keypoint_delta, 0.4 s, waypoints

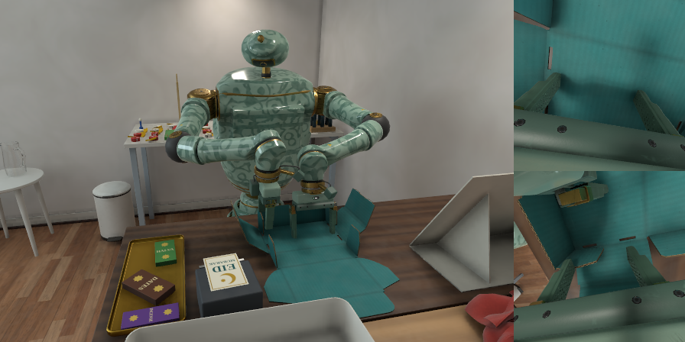R 23 442 847, -3 99 12, 21 12 -97, 76. L 164 502 864, 4 98 -19, -98 0 -20, 106. Base. Camera 518, 0 34 94, 100 0 0

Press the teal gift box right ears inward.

R487497543499510511513492443 L500515500495501501504501502 B500500500
